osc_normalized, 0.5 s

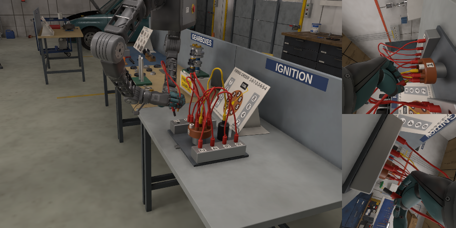R -50 111 940, 10 99 -6, -97 11 23, 8, tips 16 36 124, 21 59 126, 4 59 125, -13 55 123. L -101 213 990, -61 -69 -39, 79 -50 -35, 10, tips 15 -34 124, 22 -58 126, 4 -60 124, -13 -52 121. Base. Camera -459 1467 1500, 27 -88 -39, -95 -30 2

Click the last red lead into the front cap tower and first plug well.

[-0.018, 0.155, -0.003, -0.074, -0.287, 0.464, 1.00, 0.000, 0.000, 0.000, 0.000, 0.000, 0.000, 0.000, 0.000, 0.000, 0.000, 0.000, 0.000, -0.164, 0.151, 0.011, -0.349, -0.138, -0.252, 1.00, 0.000, 0.000, 0.000, 0.000, 0.000, 0.000, 0.000, 0.000, 0.000, 0.000, 0.000, 0.000, 0.000, 0.000, 0.000]
